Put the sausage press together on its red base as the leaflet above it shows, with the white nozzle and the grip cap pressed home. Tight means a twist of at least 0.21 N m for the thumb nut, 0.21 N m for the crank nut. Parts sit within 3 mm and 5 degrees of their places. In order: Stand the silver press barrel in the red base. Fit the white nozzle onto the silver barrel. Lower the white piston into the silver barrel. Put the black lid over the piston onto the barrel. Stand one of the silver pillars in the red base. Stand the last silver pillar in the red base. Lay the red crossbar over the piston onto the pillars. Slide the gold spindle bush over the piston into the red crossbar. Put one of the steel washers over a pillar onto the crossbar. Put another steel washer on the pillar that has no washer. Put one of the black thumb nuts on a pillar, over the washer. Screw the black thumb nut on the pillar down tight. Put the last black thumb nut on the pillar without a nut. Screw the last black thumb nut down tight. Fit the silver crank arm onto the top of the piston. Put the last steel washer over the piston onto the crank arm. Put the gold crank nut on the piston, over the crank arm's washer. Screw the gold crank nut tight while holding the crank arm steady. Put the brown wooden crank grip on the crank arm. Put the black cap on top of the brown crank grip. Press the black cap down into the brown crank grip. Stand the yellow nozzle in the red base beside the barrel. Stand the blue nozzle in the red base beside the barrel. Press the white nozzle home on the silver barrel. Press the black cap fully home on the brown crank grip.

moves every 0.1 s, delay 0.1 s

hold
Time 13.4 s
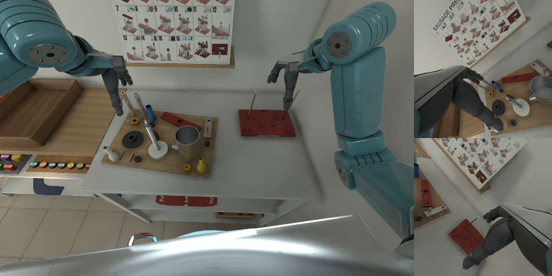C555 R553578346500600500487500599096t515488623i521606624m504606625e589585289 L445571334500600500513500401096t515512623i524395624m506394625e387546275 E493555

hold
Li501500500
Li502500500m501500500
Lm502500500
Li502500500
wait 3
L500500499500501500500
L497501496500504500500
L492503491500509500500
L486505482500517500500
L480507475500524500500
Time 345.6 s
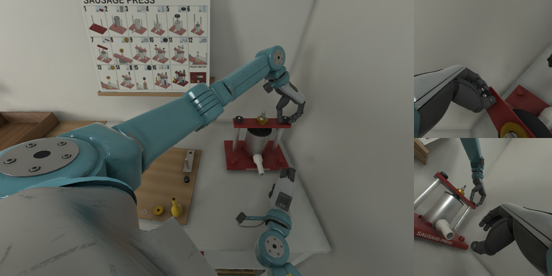C542 R560616327533554578536417542040t515519624i521574625m504574625e558609209 L572589374500600500401500515018t525469624i524436626m505437625e496554336 E547542

Lt499502500i499498500m500498500
Lt499503500i499498500m500498500
Lt495509500i500492499m501491500
Lt493509501i500490499m502488500
Lt492507501i501491499m502488500
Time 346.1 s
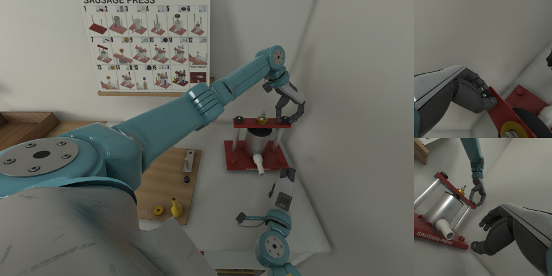C542 R560616327533554578536417542040t515519624i521574625m504574625e559609209 L572589374499600500401499516027t525474624i523431626m505433625e496554336 E547542

Lt494504500i501497500m501496500
Li501501500m500501500
Lt498501500
hold
Lt499500500
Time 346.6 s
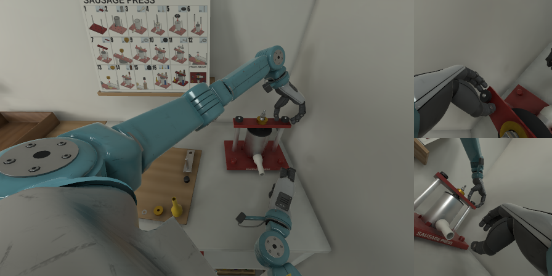C542 R560616327533554578536417542040t515519624i521574625m504574625e559609209 L572589374499600500401499516042t516481624i524425625m506425625e496554336 E547542

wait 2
L500493500
L500486500t500502500i500499500m500499500
L498482498
L495484495
L486491487500499500500
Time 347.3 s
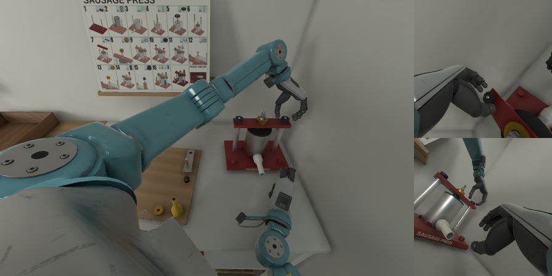C542 R560616327533554578536417542040t515519624i521574625m504574625e558609209 L572584374499600500401499516043t515482624i524424625m506424625e496552336 E547542

L475500479
L464508476500498500500
L457514476e446531507
L453518482499498500500
L450521490
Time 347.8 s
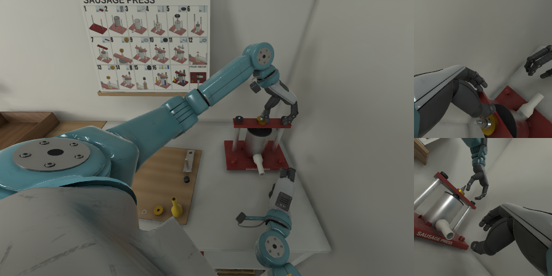C542 R560616327533554578536417542040t515519624i521574625m504574625e559609209 L558585364500600501401499513044t515483624i524424625m506424625e477566340 E547542

L450522496499498500500
L450522499
L451523500499499501500
L451524499499498501500
L452525498
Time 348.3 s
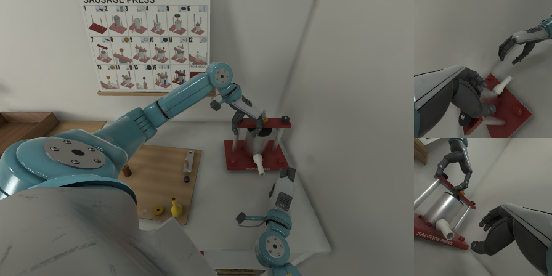C542 R560616327533554578536417542040t515519624i521574625m504574625e559609209 L531596360500600500401500510044t515483624i524424625m506424625e447573338 E547542

L452525497500499500500
L452526497500498500500
L453526497
L457525498499499501500e461470486
L462524499499499501500e471482485
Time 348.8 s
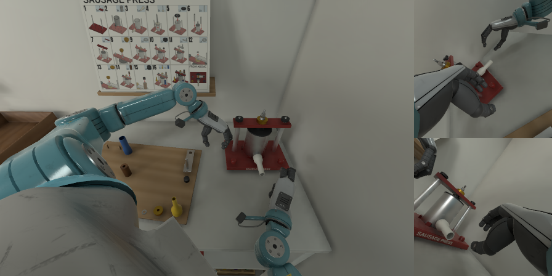C542 R560616327533554578536417542040t515519624i521574625m504574625e559609209 L506609359500600501400500507044t515483624i524424625m506424625e420566329 E547542

L462524500500498500500e478510477
L459526501500498500500e480525470
L462522502
L473515501500499501500
L485509500
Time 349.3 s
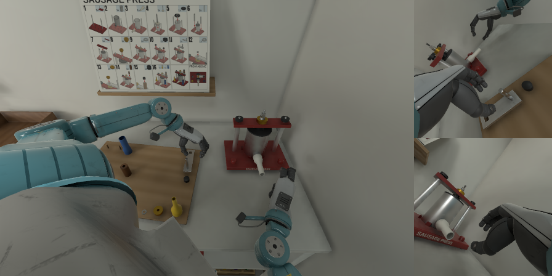C542 R560616327533554578536417542040t515519624i521574625m504574625e559609209 L486622359501600500400501505044t515483624i524424625m506424625e408568317 E547542

L494504500
hold
hold
hold
R503500499500501500500 L503500501 B500500502
R506500497 L508500501500501500500 B499501506
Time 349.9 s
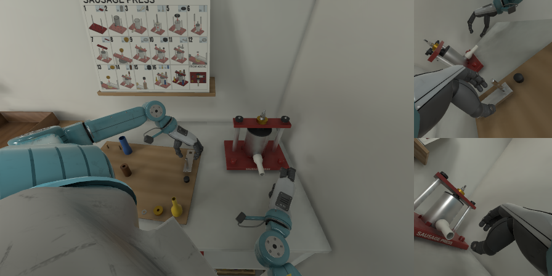C542 R560616327533554578536417542040t515519624i521574625m504574625e558609209 L481624359500600500400500504044t515483624i524424625m506424625e406570315 E547542

R510500494500502500500 L513500501500502500500 B499501510
R512500492500503500500 L517500500500503500500 B498501514
R515500491500504500500 L520500500500504500500 B498502517
R517500490500504500500 L522500500500504500500 B498502518
R517500490500504500500 L522500500500504500500 B498502519
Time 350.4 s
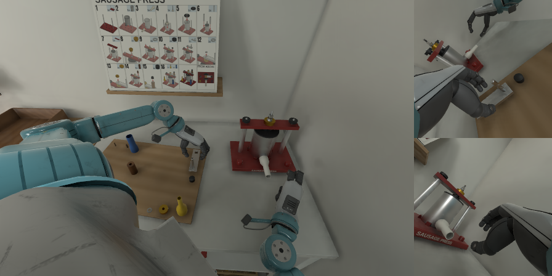C542 R566616323537554576538417540040t515519624i521574625m504574625e560610206 L489624359499600500400499508044t515483624i524424625m506424625e410568320 E547542

R517500490500504500500 L523500499500504500500 B498502519
R516500489500504500500 L522500499500504500500 B498502518
R514500491500503500500 L519500500500503500500 B498502515
R511500493500503500500 L515500499500502499500 B498502512
R508500494 L511500499500502499500 B499501509
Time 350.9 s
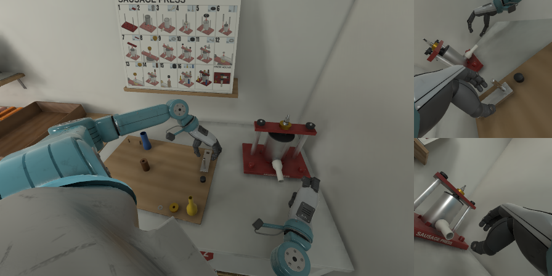C542 R575616318542554573541417538040t515519624i521574625m504574625e562611202 L500624359499600500401499515044t515483624i524424625m506424625e419572326 E547542

R504500496500501500500 L506500499 B499500505
L503500500
hold
hold
hold
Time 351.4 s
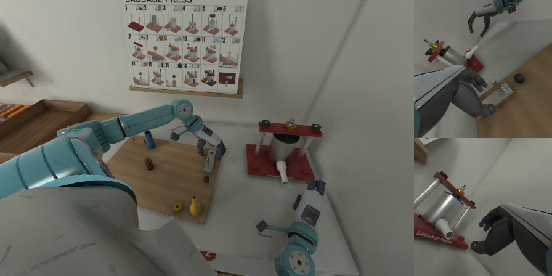C542 R577616316543554573541417537040t515519624i521574625m504574625e563611201 L503624359500600500401500517044t515483624i524424625m506424625e421573326 E547542

R500500500 L500507502500501500500
L500514504t500497500i500502500m500502500
L500518504t500492500i500508500m500508500
L500516503t500488500i500511500m500512500
L500510501t500489500i500511500m500512500
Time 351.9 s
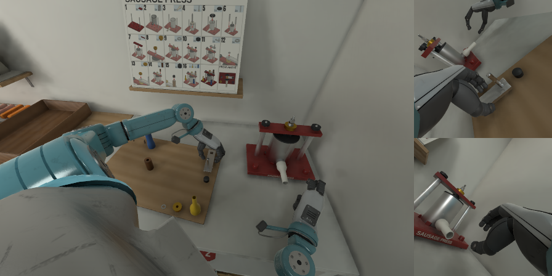C542 R577616316543554572541417537040t515519624i521574625m504574625e563611200 L503630360500600500402500518035t515478624i524428625m506428625e423576326 E547542

L500504500500501500500t500490500i500511500m500505500
Lt501490497i499503499m500504498
Lt502477493i498508497m499509496
Lt503468487i497513495m499514494
L499501500i498514495m499514494
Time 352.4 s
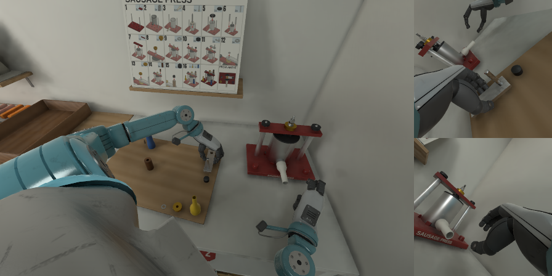C542 R577616316543554573541417537040t515519624i521574625m504574625e563611201 L503631361500600500402500519027t516474624i524433625m506433625e424577326 E547542

L500496500t503468488i498517495m499517494
L500492500m499517493
L500488500
L500488499
L500492500
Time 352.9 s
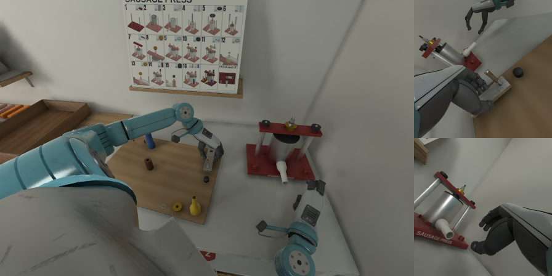C542 R577616316543554573541417537040t515519624i521574625m504574625e563611200 L503628360500600500402500519026t516474624i524433625m506433625e423576326 E547542

hold
hold
L500499500
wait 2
L506495499500497500500
L513489498500493500500
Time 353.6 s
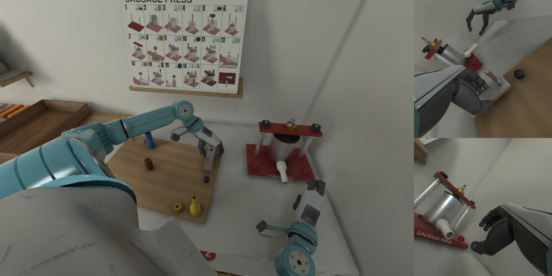C542 R577616316543554573541417537040t515519624i521574625m504574625e563611200 L503626360500600500402500519026t516474624i524433625m505433625e423575326 E547542

L525479496499487500500
L534471494499483500500
L538466493500480500500
L538464493500478499500
L535462494499477499500
